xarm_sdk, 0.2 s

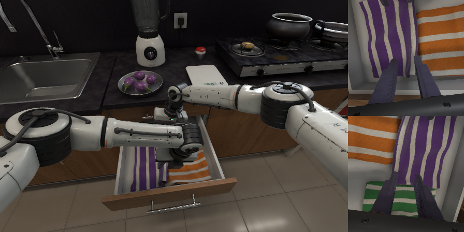R 551 -31 676, -5 28 -96, 3 96 27, 32. L 429 -26 674, 23 27 -94, -3 -96 -28, 32. Base. Head -10 45. Camera 150 -14 1228, 70 -12 -71, -17 -99 0
right.set_servo_cartesian([551.5, -31.4, 675.9, 164.1, -3.0, 179.0])
right.set_gripper_position(212)
left.set_servo_cartesian([429.2, -26.0, 674.1, -163.3, -12.1, -5.2])
left.set_gripper_position(211)
base.move(0.0, 0.0, 0.0)
head.move(-9.9, 45.0)

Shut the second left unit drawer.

right.set_servo_cartesian([552.3, -32.6, 678.9, 164.1, -3.2, 179.0])
left.set_servo_cartesian([429.1, -27.0, 678.1, -163.2, -12.1, -5.2])
base.move(-0.1, 0.0, 0.0)
head.move(-9.8, 45.0)
